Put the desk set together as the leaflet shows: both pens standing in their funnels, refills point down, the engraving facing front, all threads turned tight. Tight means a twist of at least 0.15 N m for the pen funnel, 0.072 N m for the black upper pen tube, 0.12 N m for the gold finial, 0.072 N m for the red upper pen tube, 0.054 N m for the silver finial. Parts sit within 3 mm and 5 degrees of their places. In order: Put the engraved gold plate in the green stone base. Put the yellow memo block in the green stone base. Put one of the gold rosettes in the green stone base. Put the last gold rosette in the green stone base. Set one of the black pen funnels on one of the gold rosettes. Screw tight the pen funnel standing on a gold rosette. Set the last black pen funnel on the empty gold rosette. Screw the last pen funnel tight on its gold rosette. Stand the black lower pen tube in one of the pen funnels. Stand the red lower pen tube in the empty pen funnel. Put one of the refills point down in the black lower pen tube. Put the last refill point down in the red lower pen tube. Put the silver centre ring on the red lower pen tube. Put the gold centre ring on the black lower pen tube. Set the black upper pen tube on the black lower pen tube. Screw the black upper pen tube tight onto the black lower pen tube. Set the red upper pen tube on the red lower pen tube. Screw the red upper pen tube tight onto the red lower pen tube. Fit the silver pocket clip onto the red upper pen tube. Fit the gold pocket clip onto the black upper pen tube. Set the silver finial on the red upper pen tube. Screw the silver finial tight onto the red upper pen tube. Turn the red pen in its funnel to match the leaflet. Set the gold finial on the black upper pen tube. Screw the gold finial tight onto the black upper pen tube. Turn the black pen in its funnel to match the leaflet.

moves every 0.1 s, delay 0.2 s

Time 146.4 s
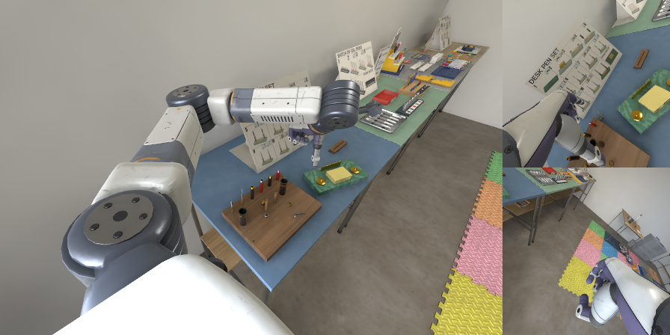C544 R630586235499600500577500564011t518528607i518566608m506543574r490540566l479539559e607540136 L540596365500600500522500402072t515513623i516395624m506456581r490459566l479461559e466560358 E551543

Lm502448519
Lm502472503
Lm500490500
Lm500497500
L497505499500498500500t500488502i501509500m500512500
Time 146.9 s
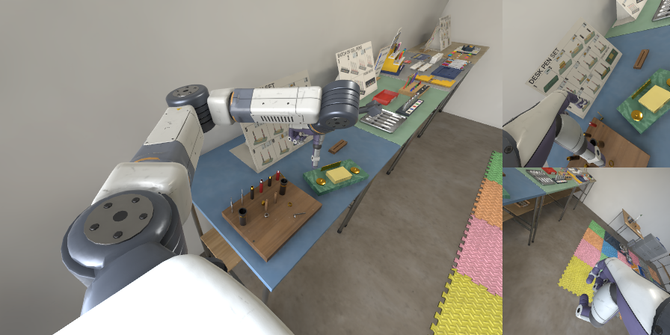C544 R630586235499600500577500564011t518528607i518566608m506543574r490540566l479539559e607540136 L540596365500600500522500402096t515513623i523399626m507396625r490459566l479461559e466560358 E551543

L491513496500495500500m500511500
L485521494500492500500t500485501m500511500e493504499
L481528493500489500500t500490500i500508499m500511500e491503499
L480529492500488500500t500491500i500510500m500511500e491504499
L481528492499489500500t500489500i500511500m500512500e491504499
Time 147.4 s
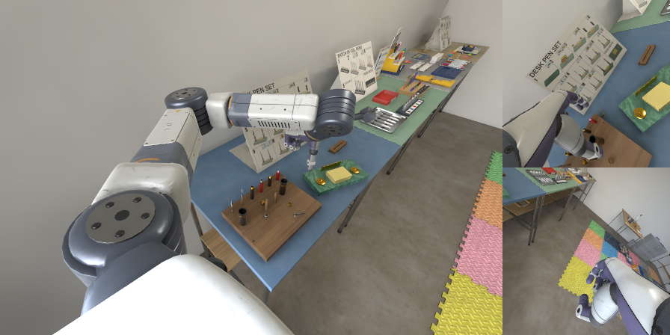C544 R630586235499600500577500564011t518528607i518566608m506543574r490540566l479539559e607540136 L536603363500600500530500405077t515498625i524408626m506406626r490459566l479461559e463562358 E551543

L484523494499491500500t500490500i500511500m500512500e493500499
L488516496500494501500t500491500i500511500m500512500e496495500
L493510497500496501500t500491500i500505500m500506500e499496500
Lt500501500e500498500
L500501500t500495499i500504499m500504499
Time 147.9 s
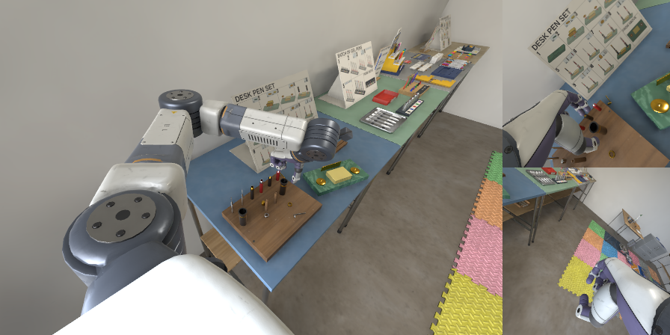C544 R630586235499600500577500564011t518528607i518566608m506543574r490540566l479539559e607540136 L528615360500600500545500411045t515484625i524425626m506425626r490459566l479461559e460562358 E551543

Li500503500m500502500
Lt500491499i500505500m500504499r500500499
Lt500498500i500499500m500499500r500501500
Li500499500
Lr500500501
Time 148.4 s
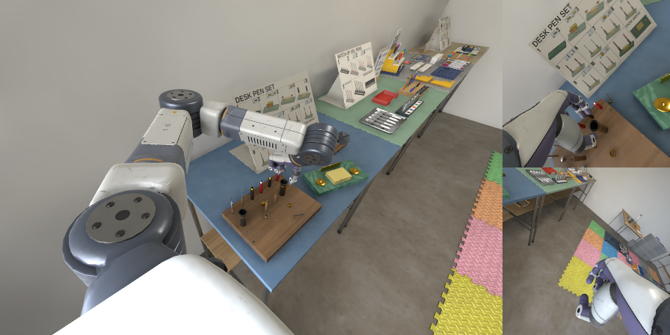C544 R630587235499600500577500564011t518528607i518566608m506543574r490540566l479539559e607540136 L527616360500600500546500411033t515477624i524429626m506429625r490459565l479461559e460562358 E551543

hold
Lt500501500
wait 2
L499506500
L499512500500500499500
L499515500
L499515500
